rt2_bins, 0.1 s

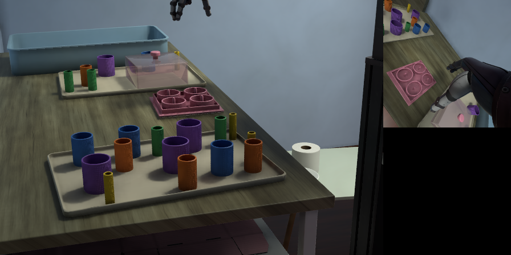R 268 -441 230, 0 0 -100, 100 0 0, 81, tips 13 -11 103, 20 89 104, 5 90 105, -8 33 56, -18 32 50. Base. Camera 1085 868 475, -49 -80 -34, -85 53 -2

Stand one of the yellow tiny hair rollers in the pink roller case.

0 128 128 121 128 128 128 0 128 128 128 128 128 128 128 128 128 128 128 128 128 128 128 128 128 128
